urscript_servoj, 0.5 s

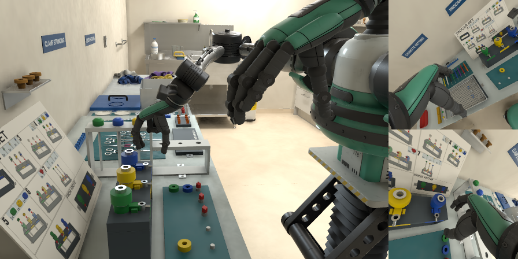R joints 97 42 -100 112 54 -91 104, 495 -142 168, 1 0 -100, 85 -53 1, 57, tips 15 11 125, 24 83 125, 6 83 125, -10 41 66, -21 40 59. L joints 89 90 -44 138 95 -94 48, 324 275 379, 0 0 -100, -100 0 0, 96, tips 15 12 123, 21 -106 124, 4 -106 125, -13 -107 122, -28 -104 102. Torso joints 346. Base. Camera 476 653 483, -11 -94 -32, -99 11 2
servoj([1.6910, 0.7319, -1.7410, 1.9579, 0.9467, -1.5921, 1.8194]) # right
rq_move(105) # right
set_thumb([0.015, 0.011, 0.125]) # right
set_index([0.024, 0.083, 0.125]) # right
set_middle([0.006, 0.083, 0.125]) # right
set_ring([-0.010, 0.041, 0.066]) # right
set_little([-0.021, 0.040, 0.059]) # right
servoj([1.5611, 1.5721, -0.7753, 2.4041, 1.6508, -1.6411, 0.8373]) # left
rq_move(0) # left
set_thumb([0.015, 0.012, 0.123]) # left
set_index([0.021, -0.106, 0.124]) # left
set_middle([0.004, -0.106, 0.125]) # left
set_ring([-0.013, -0.107, 0.122]) # left
set_little([-0.028, -0.104, 0.102]) # left
set_torso([0.346])
set_base([0.000, 0.000, 0.0000])

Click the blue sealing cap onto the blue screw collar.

servoj([1.6578, 1.0749, -1.7873, 2.2152, 0.8560, -1.1790, 1.2964]) # right
rq_move(104) # right
set_thumb([0.014, 0.011, 0.124]) # right
set_index([0.024, 0.082, 0.125]) # right
set_ring([-0.010, 0.041, 0.065]) # right
